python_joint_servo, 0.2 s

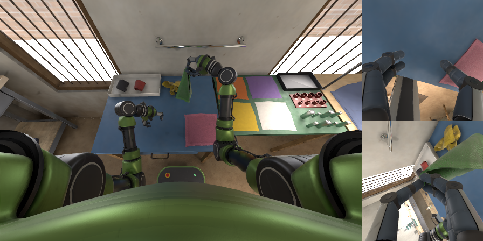R joints -2 18 115 60 -57 140, 656 -39 1111, 53 60 -60, -39 -45 -80, 0, tips 0 -6 143, 12 4 145, -12 7 145. L joints 6 -5 128 46 -99 125, 434 163 893, 6 -13 -99, 41 -90 14, 66, tips 0 42 146, 12 -41 147, -12 -41 147. Torso joints 589. Base. Head 0 63. Camera 96 0 1575, 45 0 -89, 0 -100 0
right.servo_j([-0.036, 0.307, 2.005, 1.048, -0.995, 2.443])
right.gripper.move(0.000)
right.move_thumb(0.000, -0.006, 0.143)
right.move_index(0.012, 0.004, 0.145)
right.move_middle(-0.012, 0.007, 0.145)
left.servo_j([0.111, -0.094, 2.228, 0.798, -1.732, 2.189])
left.gripper.move(0.066)
left.move_thumb(0.000, 0.042, 0.146)
left.move_index(0.012, -0.041, 0.147)
left.move_middle(-0.012, -0.041, 0.147)
torso.move(0.589)
base.move(0.000, 0.000, 0.000)
head.move(0.001, 1.101)

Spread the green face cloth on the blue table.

right.servo_j([-0.101, 0.274, 2.073, 0.967, -0.959, 2.508])
right.move_thumb(0.000, 0.001, 0.140)
right.move_index(0.012, -0.001, 0.143)
right.move_middle(-0.012, 0.001, 0.143)
left.gripper.move(0.067)
left.move_thumb(0.000, 0.043, 0.146)
left.move_index(0.012, -0.042, 0.147)
head.move(0.003, 1.100)
